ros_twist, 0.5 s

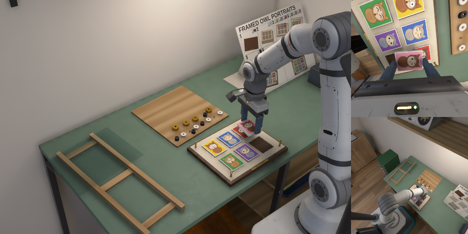R 451 -72 84, -2 -3 -100, 99 -14 -2, 69. Base. Camera -319 810 1032, 63 -46 -63, -58 -81 0

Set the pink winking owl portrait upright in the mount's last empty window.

twist: {linear: {x: -0.087, y: -0.026, z: -0.030}, angular: {x: 0.00, y: 0.01, z: 0.31}}
gripper: {position: 0.058}
cmd_vel: {linear: {x: 0.000, y: 0.000}, angular: {z: 0.000}}
